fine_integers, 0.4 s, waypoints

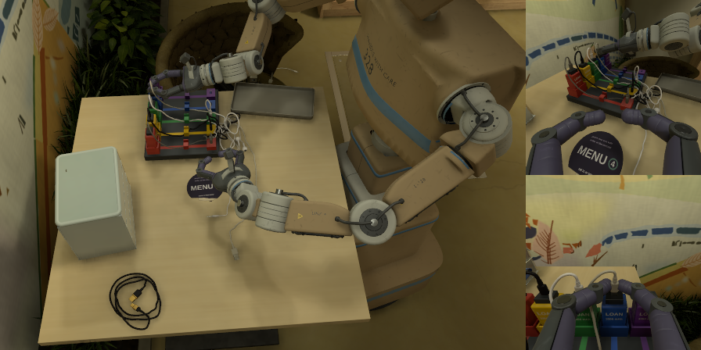R 628 -311 122, 93 -27 -23, -28 -96 -3, 4, tips 0 -9 145, 0 11 145. L 534 -29 114, 15 -94 -31, -99 -15 1, 18, tips 0 18 130, 0 -17 130. Base. Camera 685 729 1124, -20 -53 -82, -94 34 1
62761,-31066,12169,23271,-3652,18410,359,0,-894,14463,0,1124,14542,53363,-2917,11417,15708,-13373,11335,1827,0,1778,12991,0,-1709,13020,0,0,0

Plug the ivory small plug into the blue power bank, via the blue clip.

62619,-31018,11555,23291,-3623,18369,0,0,2664,11887,0,-3813,10330,53364,-2927,11400,15704,-13370,11336,1803,0,1764,12988,0,-1780,13041,-2,-8,-1
